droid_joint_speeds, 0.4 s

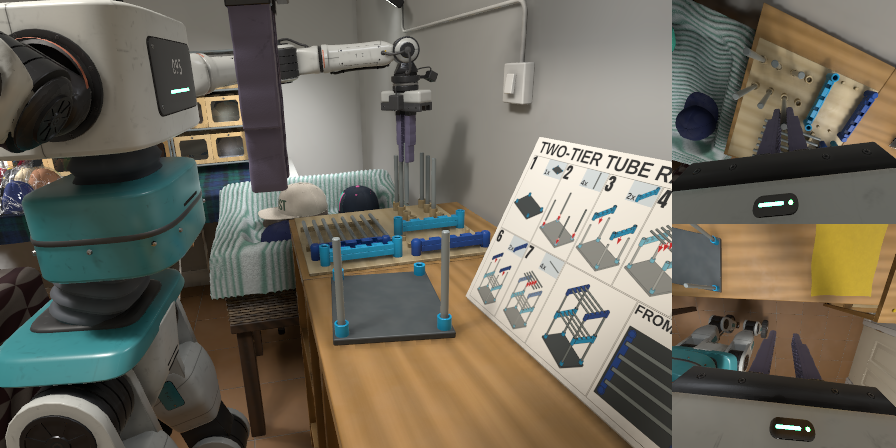R joints 143 80 -107 120 -63 115 -135, 300 -365 338, 0 0 -100, 1 -100 0, 30. L joints 95 48 -94 51 -88 92 -141, 571 471 177, 0 1 -100, 59 -80 0, 11. Torso joints 381. Base. Camera 333 -706 406, 4 95 -32, 100 -6 -6

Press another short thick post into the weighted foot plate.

[0.00, 0.00, 0.00, 0.00, 0.00, 0.00, 0.00, 0.77, 0.13, 0.00, 0.07, 0.55, 0.03, 0.16, 0.55, 1.00, 0.000, 0.000, 0.000, 0.000]
